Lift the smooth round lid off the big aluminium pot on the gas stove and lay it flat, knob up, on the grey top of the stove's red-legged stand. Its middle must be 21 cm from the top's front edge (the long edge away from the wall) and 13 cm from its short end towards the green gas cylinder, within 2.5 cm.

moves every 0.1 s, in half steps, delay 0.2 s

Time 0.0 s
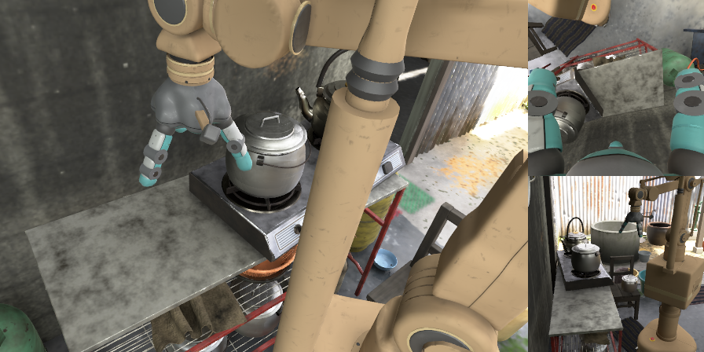C539 R481587372500600500401500515133t500420620i570540620m430540620e576519321

hold
R504500508500504500500t500504500i497498500m503498500
R508500520500508500500t500507500i494496500m506496500
R514502542500516500500t500510500i491495500m509495500
R520504566500522500500t500511499i491495499m509495499
R527506586500526500500t500511499i491495499m509495499
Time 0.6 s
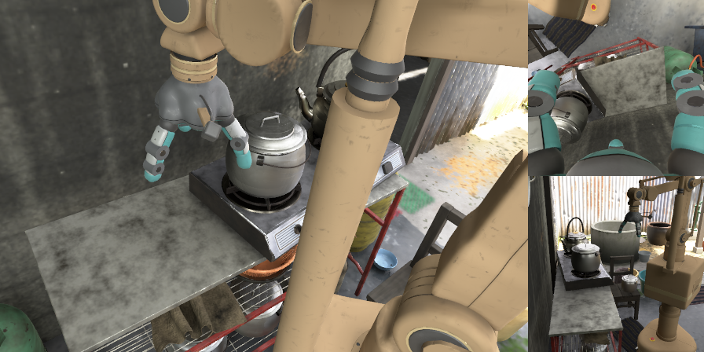C539 R482588375500600500402500519129t500425620i565537620m435537620e575519322

R531508600500528500500t500511499i491495499m509495499
R533508606502528500500t500511500i491495500m509495500
R535510608502528500500t500511500i490494500m510494500
R535512606502526500500t500512500i489494500m511494500
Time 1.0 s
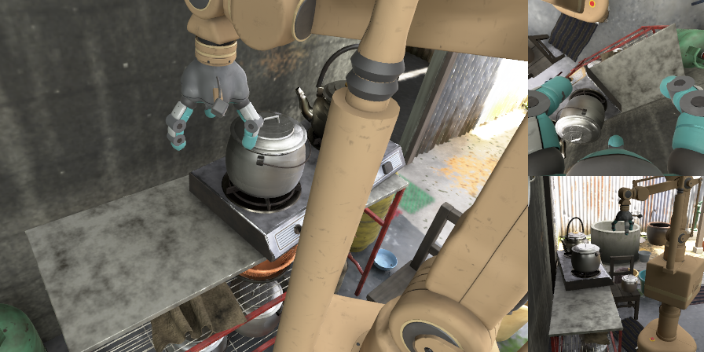C539 R488589395500600499408500538104t500438619i554531619m446531619e570519324

R535514606500526498500t500512500i490494500m510494500
R533516606500526498500t500512500i490494500m510494500
R533518608502528500500t500512500i490494500m510494500
R535520606502528500500t500502500i497498500m503498500
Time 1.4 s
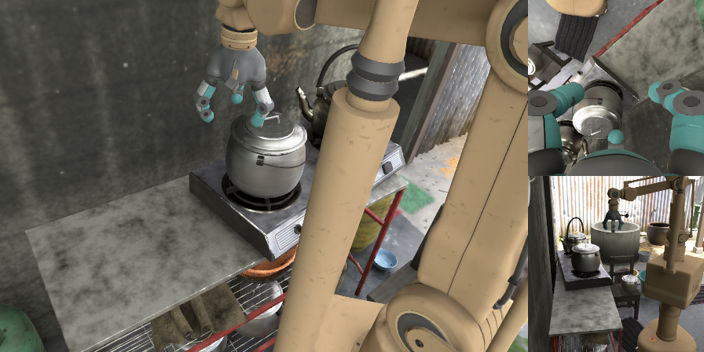C539 R495592417500600499417501556078t500452619i544525620m457525620e563519333

R535522604502528500500t500508498i488493497m512493497
R533526606502526500500t500502500i498499500m502499500
R533530604502526498500t500503500i496498500m503498500
R533534602502528498500t500505499i494496498m506496498
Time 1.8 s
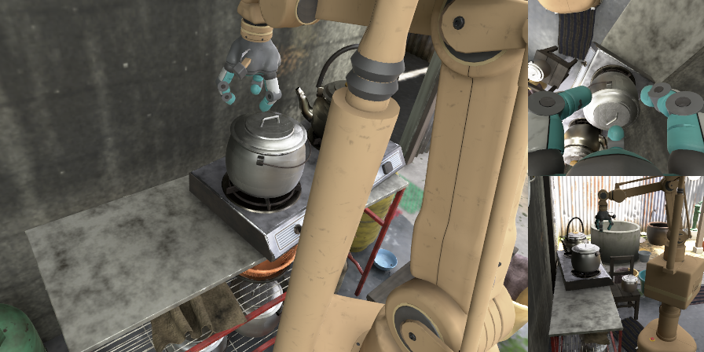C539 R502597440499600499430500572059t500460619i535520619m465520619e557522346

R531538600502528500500t500511496i485491493m515491493
R531544596502524500500t500501500i498499500m502499500
R529552594500518500500t500496502i504503502m496502502
R527556584500510500500
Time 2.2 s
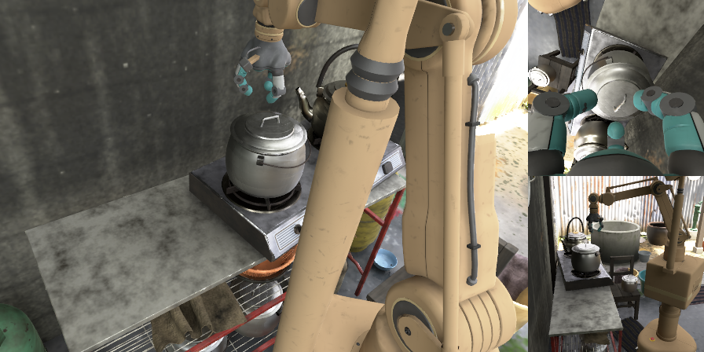C539 R509604462500600500446500584041t500467617i526515616m474515616e553529363

R522558570
R516548548
R510536528
R504520514
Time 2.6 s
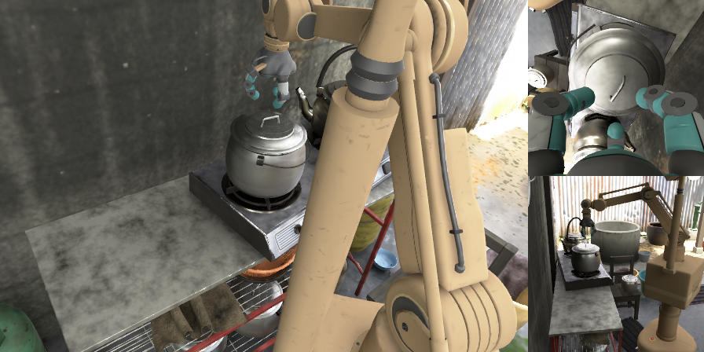C539 R515617479500600499452501588054t500462620i532519619m468519619e551539378

hold
hold
hold
hold
hold
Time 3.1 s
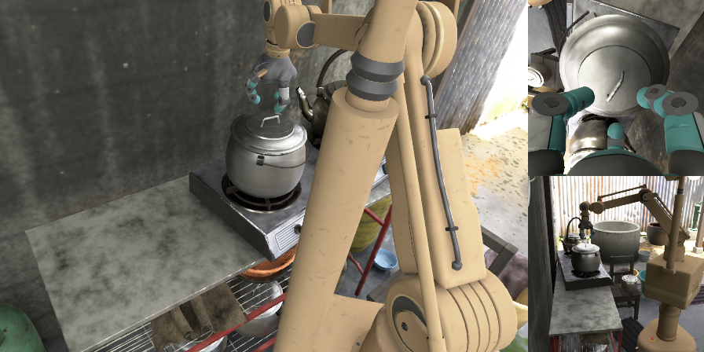C539 R516620482500600500452500587055t500462620i533519619m467519619e550543382

R500498498
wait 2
R500500500
R502508502
R504520504
R504536508
R504548510
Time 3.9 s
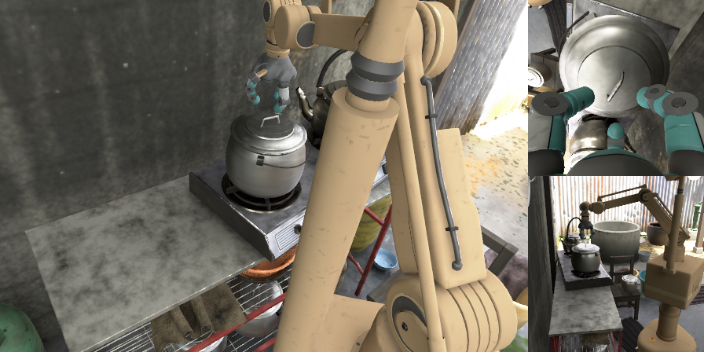C539 R516621482500600500452500587055t500462620i533519619m467519619e550543382

R504550506
R504540504
R502528500
R500520500
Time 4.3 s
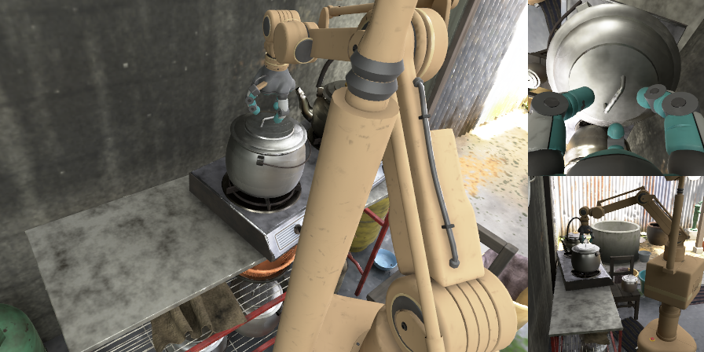C539 R516631484500600500452500587055t500462620i533519619m467519619e550546386

hold
hold
Rt500502500i499499500m501499500
Rt500505500i496498500m504498500
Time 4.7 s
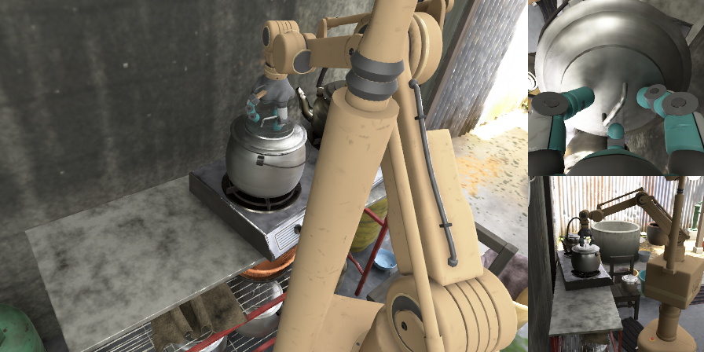C539 R517635484500600500452500587055t500462620i533519619m467519619e549548387

Rt500506500
Rt500506500i496498500m504498500
Rt500506500i496498500m504498500
Rt500506500i496498500m504498500
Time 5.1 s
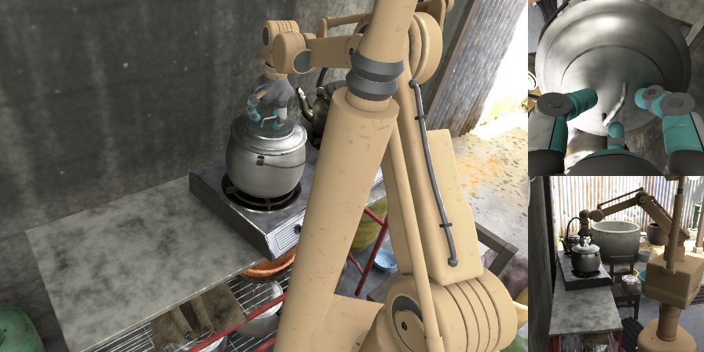C539 R517635484500600500452500587048t500466620i530517619m470517619e549548387

Rt500506500i496498500m504498500
Rt500506500i496498500m504498500
Rt500506500i496498500m504498500
Rt500506500i496498500m504498500
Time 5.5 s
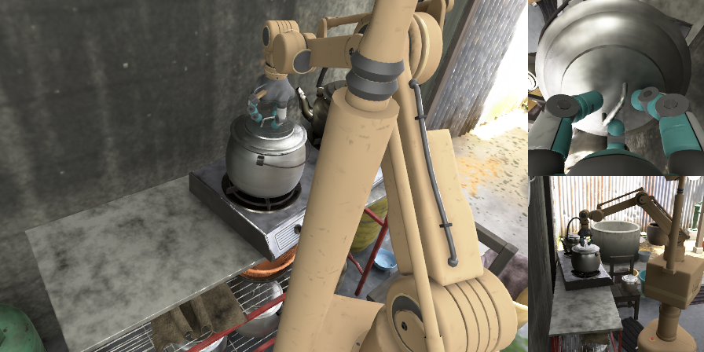C539 R517635484500600500452500587038t500473620i526515619m474515619e549548387

Rt500506500i496498500m504498500
Rt500506500i496497500m504497500
Rt500506500i496497500m505497500
Rt500506499i495497500m505497501
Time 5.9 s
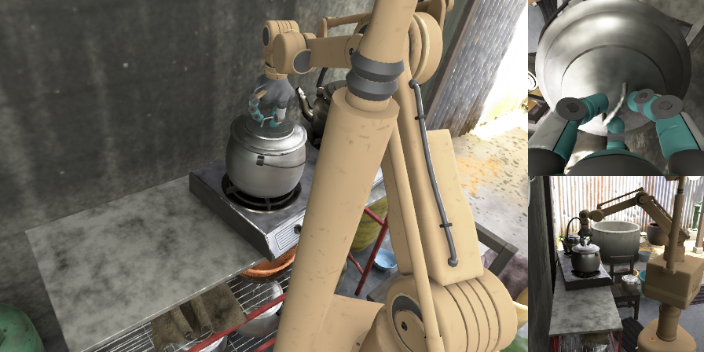C539 R517635484500600500452500587027t500480620i523513620m478513620e549548387

Rt500507500i494497503m506497503
Rt500506499i494497502m506496501
Rt500503499i493496500m506496499
Rt500499499m506497498
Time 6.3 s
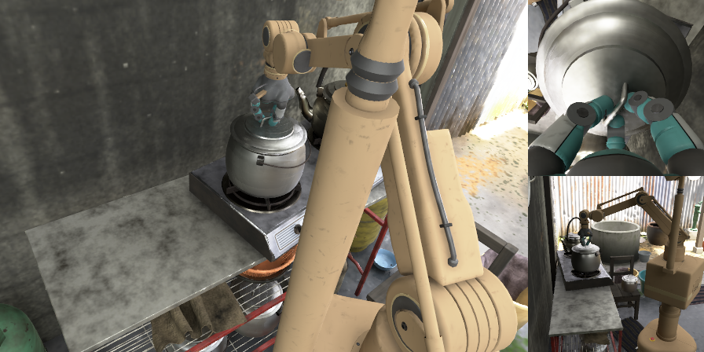C539 R517635484500600500452500587017t500486621i519511623m482511623e549548387

Rm501500500
hold
hold
Ri498499499
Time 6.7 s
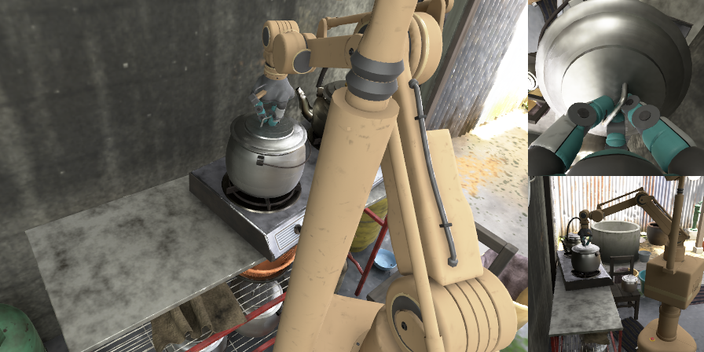C539 R517635484500600500452500587010t500486620i513508622m485509623e549548387

hold
Rt500502499i502501501m499500500
Rt500509495i492495495m510494494
Rt500516489i482490486m519489485
Rt500519484i476486477m524486477
R500490498i480488480m519489481
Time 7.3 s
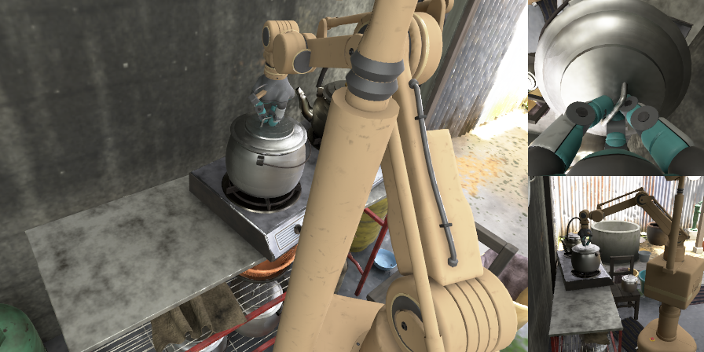C539 R517635484500600500452500587006t500486620i512507621m489506621e549548387

R500480498t500521485i478487478m520488479
R500466500t500522486m519489480
R500458500t500522485
R502462498t500522483
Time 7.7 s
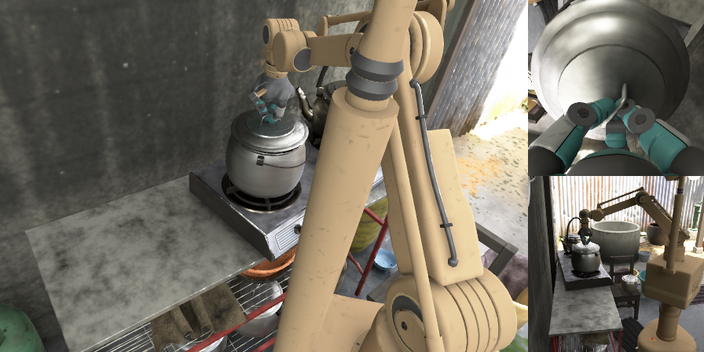C539 R517633484500600500452500587000t500488618i508505619m494504618e549547387

R502474498
R500486500
hold
hold
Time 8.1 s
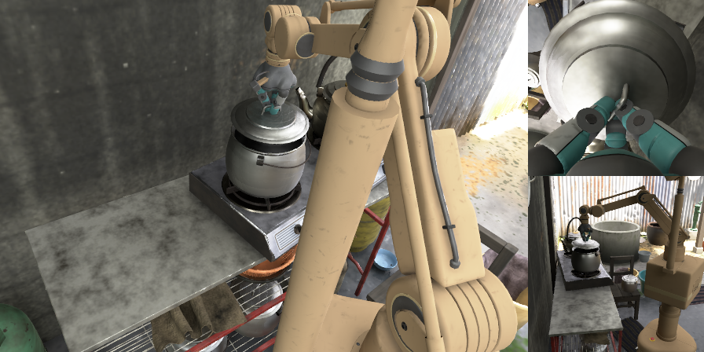C539 R517626484500600500452500587000t500488620i508505619m494504618e550545385

Rt500523481i479487478m519489480
R500498498
R490496492i480487478m518489481
R476494484i480487478m518489481
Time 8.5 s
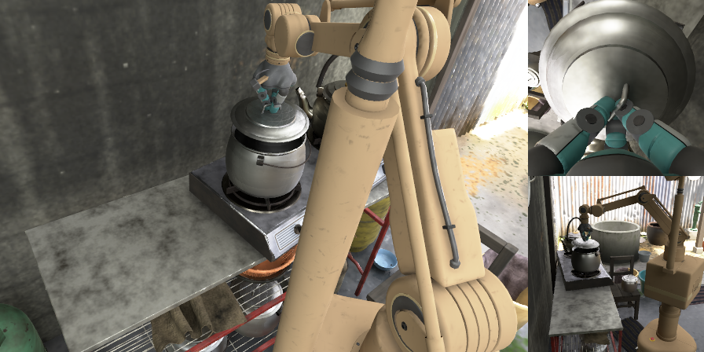C539 R517626484500600500452500587000t500489620i508505619m494504618e550545385

R458490470498500500500i480487478m518489481
R440490460i480486479
R424490451498500500500i480486479m518489482
R414492443498500500500t501523481i480486479m517489482
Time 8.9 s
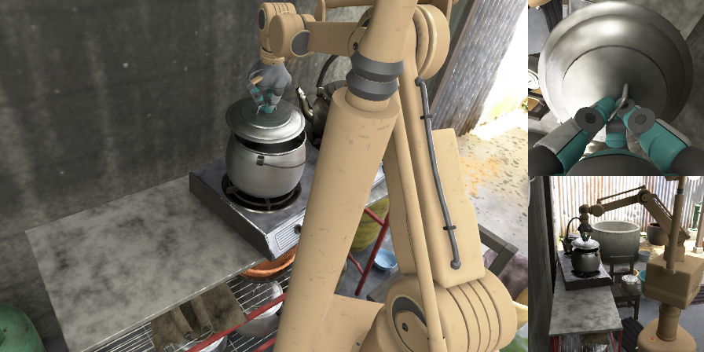C539 R512625481500600499452501588000t500489620i508505619m494504618e548544383

R412496441496500500500i480486479m517489482
R412498443t501524480i480486479m517489482
R410502443498500500500t501524480i480486479m517489482
R410506441498500500500t501524480i480486479m517488482
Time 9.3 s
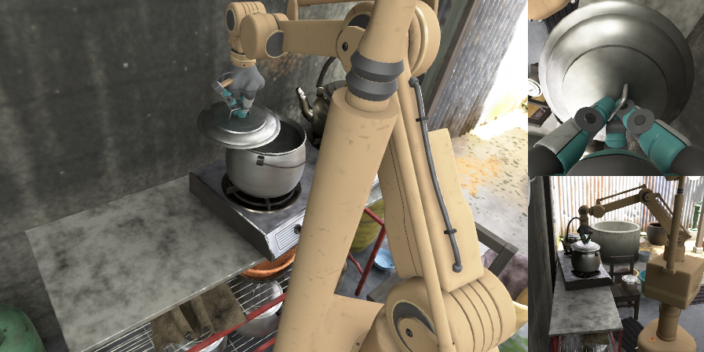C539 R494624469500600498452502588000t500489620i508505619m494504618e542542378

R412512441496500500500t501524480i480486479m517488482
R414516443t501524480i481486479m517488482
R414520445i481486479m517488482
R414524443498500500500t501524479i481486479m517488482
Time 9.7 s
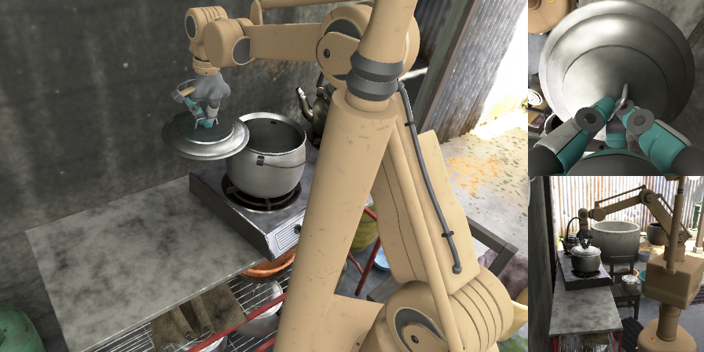C539 R474625457501600496452504587000t500489620i508505619m494504618e535543374

R414530445496500500500t501524479i481486479m516489483
R416534445t501524479i481486479m516489483
R418540447496500502500t501524479i481486479m516489483
R420544447t501524479i481486479m516489483
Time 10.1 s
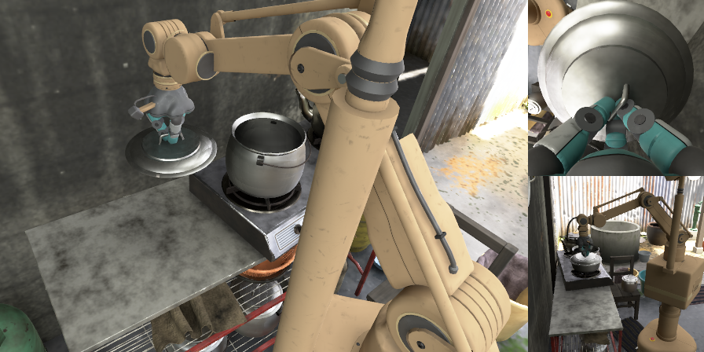C539 R455631445501600494452506587000t500489620i508505619m494504618e525547372

R424550451498500500500t501525479i481486479m516489483
R428558452498500500500t501525479i481486480m516489484
R432564454t501525479i481485480m516489484
R436570456t501525478i481485479m516489484
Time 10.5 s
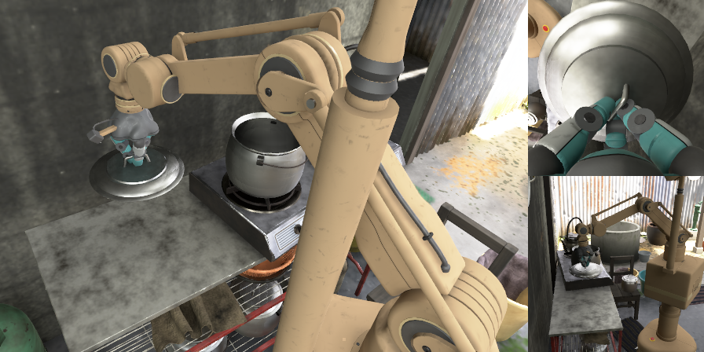C539 R438641433501600492452507587000t500489620i508505619m494504618e515555371

R442576460t501525478i481485480m516489484
R448582466t501525478i481485480m515489484
R456588470t501525478i482485480m515489484
R462594474t501525478i482486480m515489484
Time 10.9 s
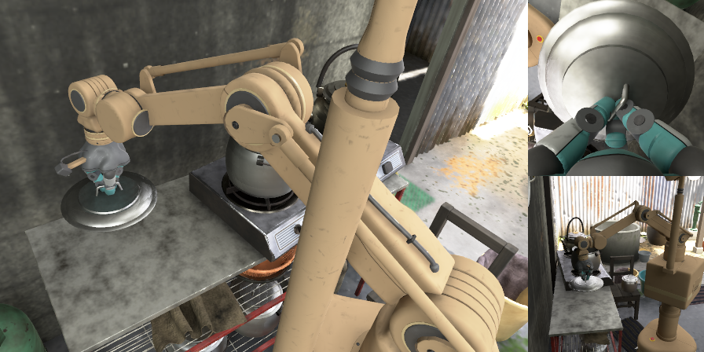C539 R423657424501600492452508587000t500489620i508505619m493504618e505566370

R470598480t501525478i482486480m515489485
R478598486t501526477i482486480m515489484
R486590490t501526477i482486480m515489484
R492576494t501526477i482486480m515489485
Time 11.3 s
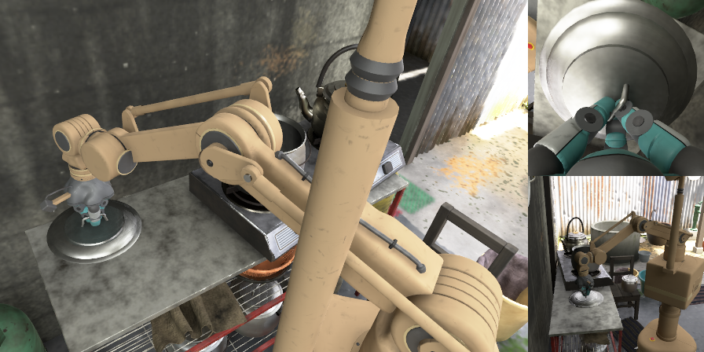C539 R415677419501600492452508587000t500489620i508505619m493504618e497582370

R498556496t501526477i482486481m515489485
R500536498t501526477i482486481m515489485
R500514500t501526477i482486481m514489486
R500502500t501526477i482486481m514489486
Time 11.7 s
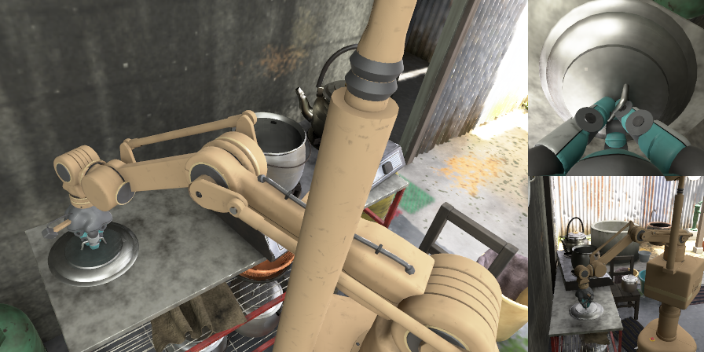C539 R412695417501600492452508587000t500489620i508505619m493504618e494596371

Rt501526477i483486481m514489486
Rt501526476i483486481m514489486
R502498500t501526476i483486481m514489486
R502508500t501527476i483486481m514489486e502510502
R500524500t501527476i483486481m514489486e500526500
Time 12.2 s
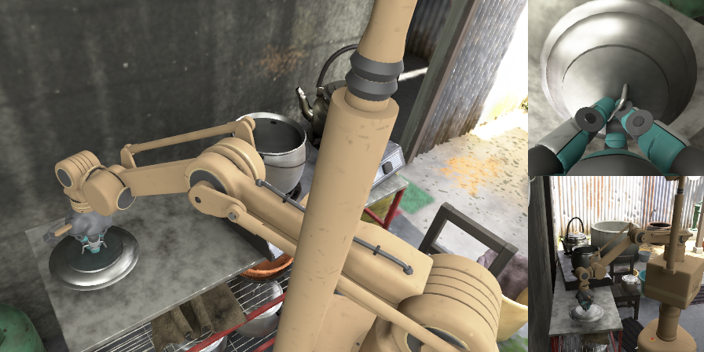C539 R412697417501600492452508587000t500489620i508505619m493504618e494598371

R500538500t501527475i483486481m514489486e500540500
R500538500t501527475i483486481m513489486e500540500
R502534500t501527476i483486482m513489487e500536500
R500516500t501527475i483486482m513489487
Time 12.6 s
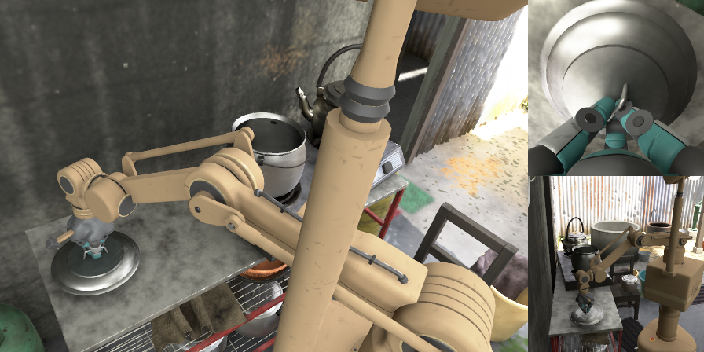C539 R412704417501600492452508587000t500489620i508505619m493504618e494603371

Rt500521483i478487477m521488477
hold
hold
hold
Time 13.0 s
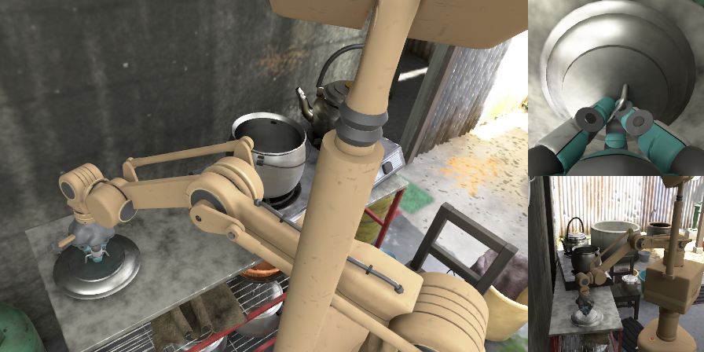C539 R412706417501600492452508587000t500489620i508505619m493504618e494607371

R500500500510500502500t500515490i485491487m515492487
R500496500518500502500t500504498i496498498m503498498
R502496498514500502500t500500499i501500501m499500501
Rt500499499
Rt500499499
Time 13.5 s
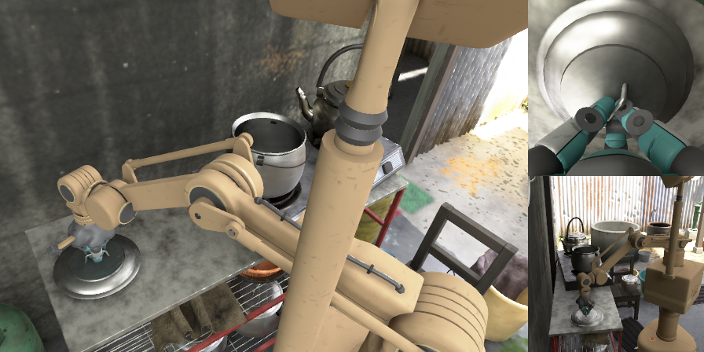C539 R412706417500600498452502588000t500488621i508505619m493504618e493604370

Ri501500500m499500500
Rt500498499i502501501m497502502
Rt500494499i505503503m493504504
Rt500489498i509505499m490506498
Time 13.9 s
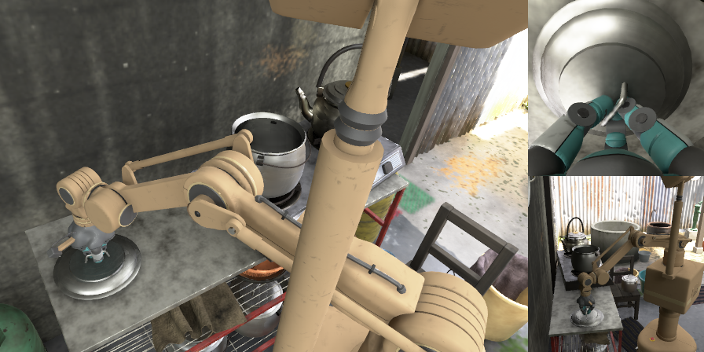C539 R413706417500600500452500588003t500485621i510506620m492505619e493603369

Rt500487498i513508498m487507499
Rt500489500i515509496m486508499
Rt500492501i514508499m486508501
Ri509505501
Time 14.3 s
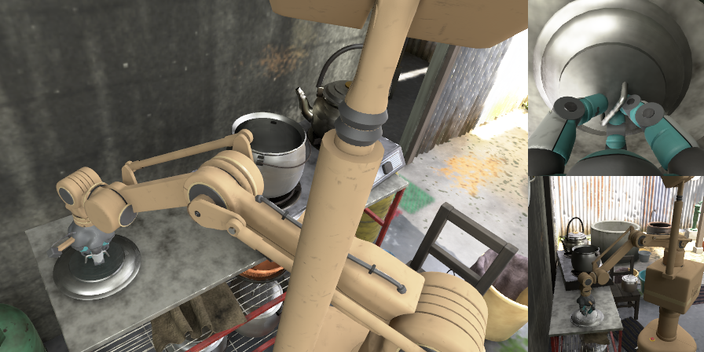C539 R413705417500600500452500588016t500476619i515508620m487508619e493603369

hold
Ri501501501
R500498500t500498500i501501500m497502500
R500490500t500495500i504502500m495503500
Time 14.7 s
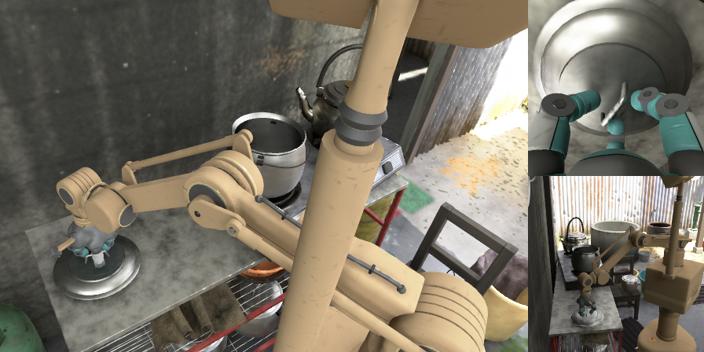C539 R413706417500600500452500588040t500469620i527516619m474515620e493603369

R500478500t500492500i507504500m492504500
R500460500t500490500i510506500m491505500
R500444500t500489500i511506500m489506500
R502430500t500488500i511506500m489506500
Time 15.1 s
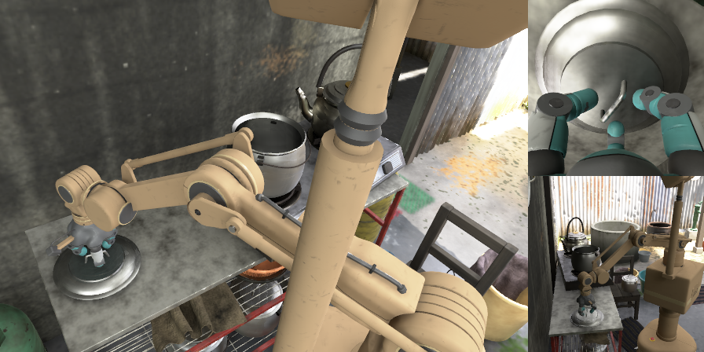C539 R412703417500600500452500588048t500465620i530517619m470517620e494601369

R502422500t500488500i511506500m489507500
R500426500t500488500i511506500m489507500
R500434500t500488500i512507500m489507500
R500454498t500488500i512507500m488507500
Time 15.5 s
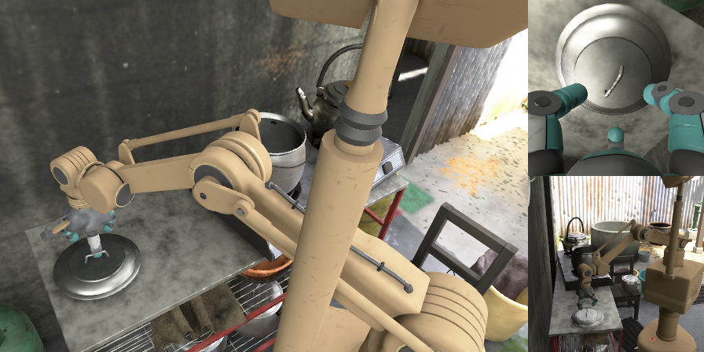C539 R413689417500600500452500588075t500451620i541524619m459524620e496591368

R500472498t500488500i512507500m489507500
R500486500t500488500i511506500m489507500
Rt500488500i511506500m489506500
Rt500488499i511506499m489506499
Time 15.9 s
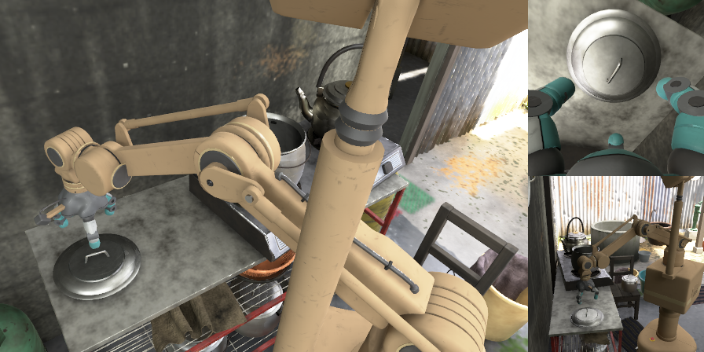C539 R412679417500600500452500588104t500437620i554531620m446531620e498585367

Rt500490500i509505500m490505499
Rt500494500
Rt500497500
hold
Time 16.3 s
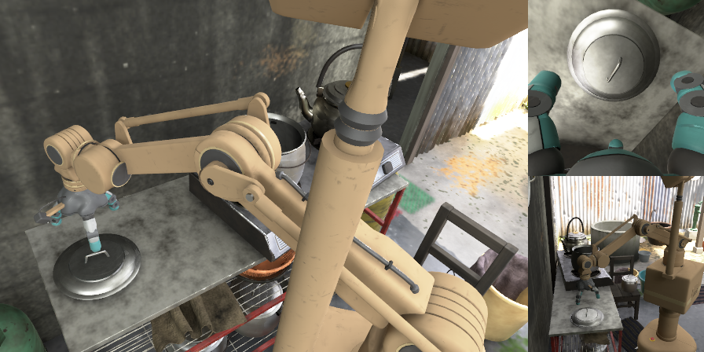C539 R412678417500600500452500588133t500423620i567539620m433538620e498585367

hold
hold
hold
hold
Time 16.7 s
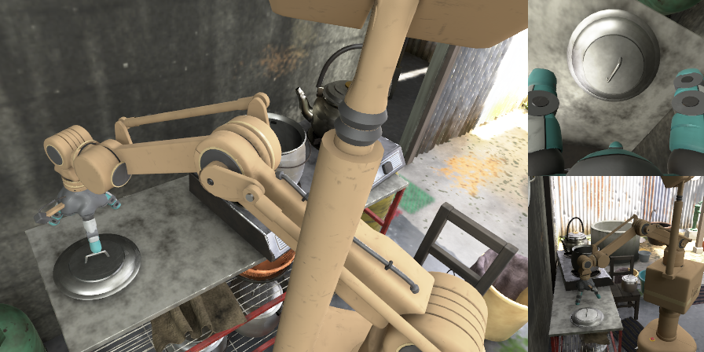C539 R412678417500600500452500588133t500420620i569540620m430540619e498585367

hold
hold
hold
hold
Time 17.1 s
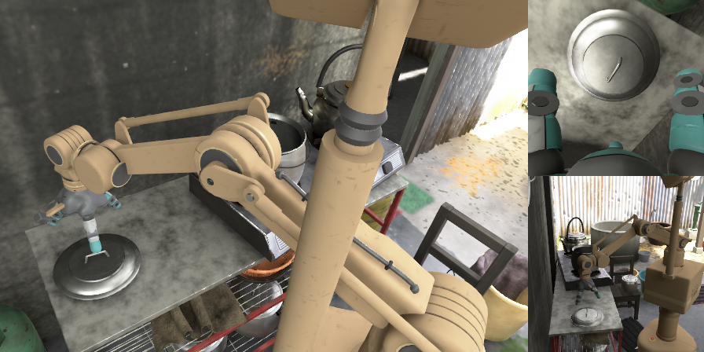C539 R412678417500600500452500588133t500420620i569540620m430540619e498585367

done
